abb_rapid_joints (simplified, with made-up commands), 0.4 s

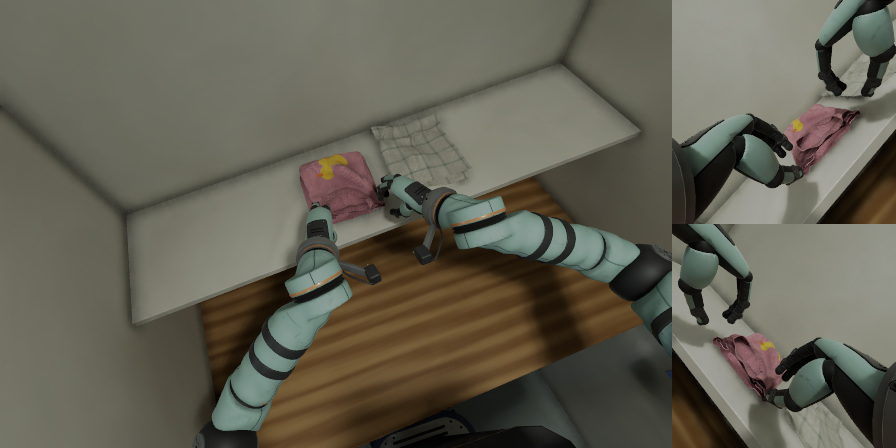R joints 56 30 -42 105 45 -82 75, 550 -6 430, 39 23 -89, 86 27 44, 22, tips 13 22 105, 18 57 105, 4 57 105. L joints 44 33 -28 115 46 -96 75, 541 118 429, 42 -10 -90, -90 10 -43, 23, tips 13 -22 105, 18 -57 105, 3 -57 105. Torso joints 451. Base. Camera 190 138 1003, 52 -5 -85, -28 -95 -11
T_ROB_R: MoveAbsJ [56.3,29.5,-42.2,104.7,45.2,-81.5,75.0], v10, fine, tool0;
T_ROB_R: g_MoveTo 22.3;
T_ROB_R: Set_thumb [12.6,22.1,104.6];
T_ROB_R: Set_index [17.9,57.1,105.2];
T_ROB_R: Set_middle [3.8,56.9,105.2];
T_ROB_L: MoveAbsJ [44.0,33.1,-28.2,115.2,45.5,-96.4,74.6], v10, fine, tool0;
T_ROB_L: g_MoveTo 22.6;
T_ROB_L: Set_thumb [12.6,-21.5,104.7];
T_ROB_L: Set_index [18.1,-56.9,105.4];
T_ROB_L: Set_middle [3.4,-56.6,105.3];
Set_torso [450.8];
Set_base [0.0,0.0,0.0];

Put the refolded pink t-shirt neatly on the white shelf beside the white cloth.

T_ROB_R: MoveAbsJ [56.6,29.7,-41.9,104.8,45.7,-81.8,75.0], v10, fine, tool0;
T_ROB_R: g_MoveTo 22.5;
T_ROB_R: Set_thumb [12.2,21.6,105.0];
T_ROB_R: Set_index [17.9,56.9,105.2];
T_ROB_R: Set_middle [3.5,57.4,105.0];
T_ROB_L: MoveAbsJ [44.3,33.1,-27.9,115.3,46.1,-97.0,74.7], v10, fine, tool0;
T_ROB_L: Set_thumb [12.6,-21.6,104.7];
T_ROB_L: Set_index [18.0,-57.6,105.7];
T_ROB_L: Set_middle [3.4,-57.4,105.6];
